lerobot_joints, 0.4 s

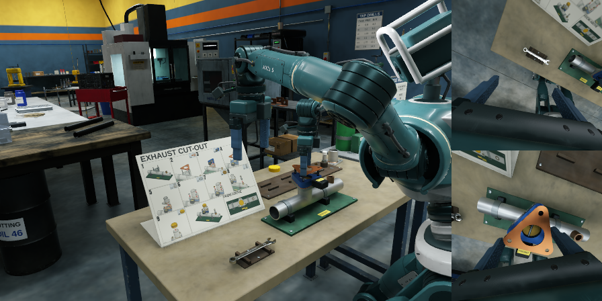R joints 104 18 -95 107 -77 85 -108, 375 -11 167, 0 0 -100, 27 -96 0, 95. L joints -5 121 26 106 126 -98 27, 352 371 335, 0 0 -100, 0 -100 0, 110. Torso joints 377. Base. Camera -58 1002 554, 59 -76 -28, -80 -60 -4
{"right_j1.pos": 104.4, "right_j2.pos": 18.5, "right_j3.pos": -95.5, "right_j4.pos": 107.0, "right_j5.pos": -77.3, "right_j6.pos": 85.5, "right_j7.pos": -108.3, "right_grip.pos": 86, "left_j1.pos": -4.6, "left_j2.pos": 121.1, "left_j3.pos": 25.7, "left_j4.pos": 105.9, "left_j5.pos": 125.6, "left_j6.pos": -98.4, "left_j7.pos": 27.1, "left_grip.pos": 100, "t1.pos": 377.5, "forward.pos": 0.0, "left.pos": 0.0, "turn_left.pos": 0.0}

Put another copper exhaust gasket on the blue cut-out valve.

{"right_j1.pos": 103.8, "right_j2.pos": 18.6, "right_j3.pos": -96.0, "right_j4.pos": 107.4, "right_j5.pos": -78.4, "right_j6.pos": 84.6, "right_j7.pos": -107.7, "right_grip.pos": 84, "left_j1.pos": -4.6, "left_j2.pos": 121.1, "left_j3.pos": 25.7, "left_j4.pos": 105.9, "left_j5.pos": 125.6, "left_j6.pos": -98.4, "left_j7.pos": 27.1, "left_grip.pos": 100, "t1.pos": 377.5, "forward.pos": -0.2, "left.pos": 0.2, "turn_left.pos": 0.0}
